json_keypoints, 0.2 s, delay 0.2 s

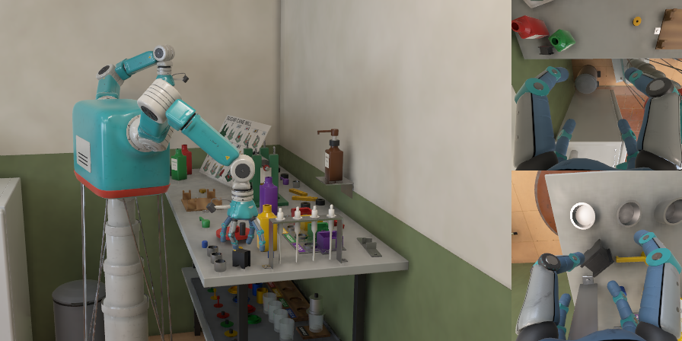R 143 -678 66, -1 0 -100, 89 46 0, 46, tips 0 -30 123, 66 0 123, 0 30 123, -66 0 123. L 308 348 345, 0 1 -100, 49 -87 -1, 94, tips 0 54 123, 54 0 123, 0 -54 123, -54 0 123. Base. Camera -662 -2252 646, 46 86 -21, 88 -47 0
{"right": {"points": [143.7, -678.6, 185.6, 113.3, -693.2, 65.7, 172.3, -662.9, 65.4], "thumb": [0.0, -29.5, 123.1], "index": [66.2, 0.0, 123.2], "middle": [0.0, 30.2, 123.3], "ring": [-65.6, 0.0, 123.2]}, "left": {"points": [308.8, 347.4, 465.1, 336.5, 298.3, 344.8, 280.1, 397.8, 345.5], "thumb": [0.0, 53.9, 123.4], "index": [54.0, 0.0, 123.4], "middle": [0.0, -53.9, 123.4], "ring": [-53.9, 0.0, 123.2]}, "base": [0.0, 0.0, 0.000]}

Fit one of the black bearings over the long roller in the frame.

{"right": {"points": [143.3, -678.2, 161.5, 112.6, -692.5, 41.6, 172.2, -662.6, 41.3], "thumb": [0.0, -30.2, 123.4], "index": [65.8, 0.0, 123.1], "middle": [0.0, 29.6, 123.6], "ring": [-65.9, 0.0, 123.1]}, "left": {"points": [308.9, 347.3, 465.1, 336.4, 298.4, 344.8, 280.2, 397.5, 345.5], "thumb": [0.0, 53.8, 123.5], "index": [53.7, 0.0, 123.4], "middle": [0.0, -53.6, 123.4], "ring": [-53.5, 0.0, 123.3]}, "base": [-0.1, 0.0, 0.000]}
